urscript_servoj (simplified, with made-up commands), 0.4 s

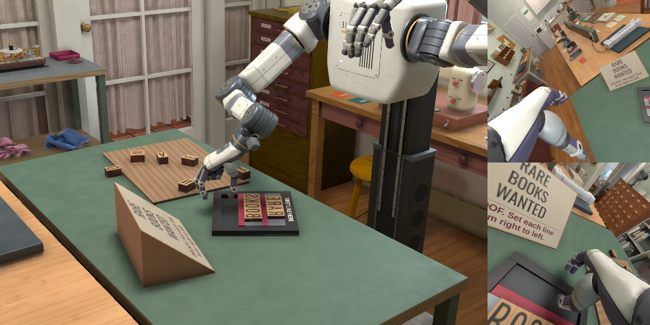R joints 48 15 -69 93 13 -104 96, 555 -58 56, 0 0 -100, 81 -59 0, 51, tips 15 14 124, 24 80 126, 6 80 126, -10 40 66, -22 39 60. L joints 115 70 -72 108 88 -98 37, 478 347 500, 0 0 -100, -100 0 0, 96, tips 15 12 123, 21 -106 124, 4 -106 125, -13 -107 122, -28 -104 102. Torso joints 799. Base. Camera 1409 1172 744, -56 -74 -37, -80 60 1
right: servoj([0.8423, 0.2687, -1.2107, 1.6198, 0.2232, -1.8130, 1.6779])
right: rq_move(120)
right: set_thumb([0.015, 0.014, 0.124])
right: set_index([0.024, 0.080, 0.126])
right: set_middle([0.006, 0.080, 0.126])
right: set_ring([-0.010, 0.040, 0.066])
right: set_little([-0.022, 0.039, 0.060])
left: servoj([2.0064, 1.2226, -1.2494, 1.8886, 1.5413, -1.7102, 0.6539])
left: rq_move(0)
left: set_thumb([0.015, 0.012, 0.123])
left: set_index([0.021, -0.106, 0.124])
left: set_middle([0.004, -0.106, 0.125])
left: set_ring([-0.013, -0.107, 0.122])
left: set_little([-0.028, -0.104, 0.102])
set_torso([0.799])
set_base([0.000, 0.000, 0.0000])

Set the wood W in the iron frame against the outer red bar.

right: servoj([0.8241, 0.5182, -1.1666, 1.7806, 0.2938, -1.7305, 1.6122])
right: rq_move(119)
right: set_ring([-0.010, 0.041, 0.065])
right: set_little([-0.021, 0.039, 0.060])
left: servoj([2.0055, 1.2239, -1.2496, 1.8901, 1.5410, -1.7092, 0.6539])
